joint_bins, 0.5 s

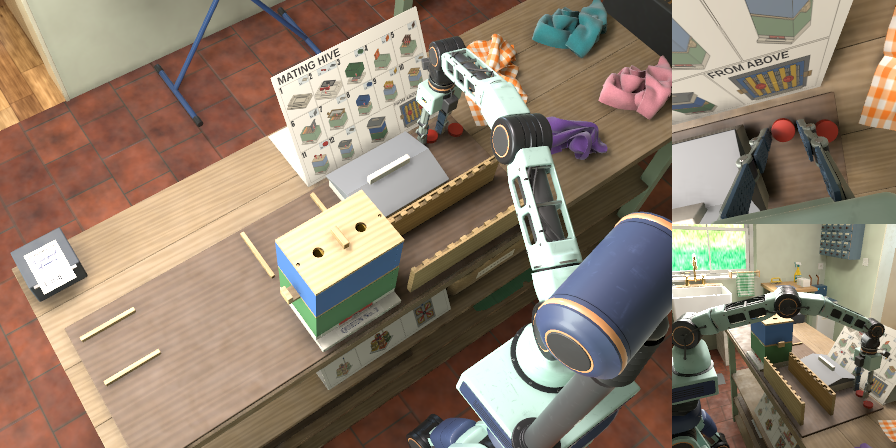R joints 24 67 9 47 -9 67 -17, 667 -234 904, 0 0 -100, 1 -100 0, 46. Torso joints 404. Base. Camera -150 660 2403, 41 -30 -86, -57 -82 2

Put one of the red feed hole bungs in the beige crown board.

128 129 128 128 128 127 128 86 128 128 128 128
